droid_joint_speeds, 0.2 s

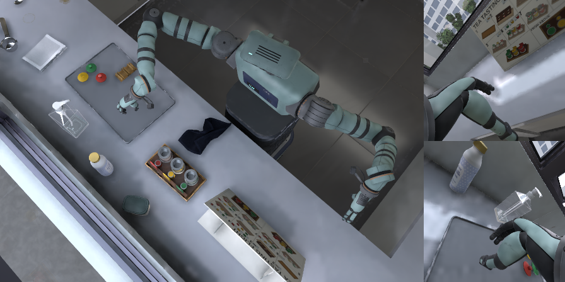R joints 86 90 -70 114 90 -94 112, 543 -365 98, 1 0 -100, 83 -56 1, 35, tips 13 15 105, 18 62 105, 3 62 105. L joints -35 57 80 124 117 -109 48, 253 563 145, 0 -1 -100, -94 -34 0, 81, tips 13 10 103, 18 -89 104, 3 -89 105. Torso joints 172. Base. Camera 781 306 1479, -26 -22 -94, -68 73 2

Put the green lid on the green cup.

[-0.32, 0.49, 0.07, -0.20, -0.13, 0.64, -0.69, 0.63, 0.000, 0.013, -0.002, 0.000, -0.001, 0.002, 0.000, -0.008, 0.000, 0.00, 0.00, 0.00, 0.00, 0.00, 0.00, 0.00, 0.00, 0.000, 0.000, 0.000, 0.000, 0.000, 0.000, 0.000, 0.000, 0.000, 0.000, 0.000, 0.000, 0.00]
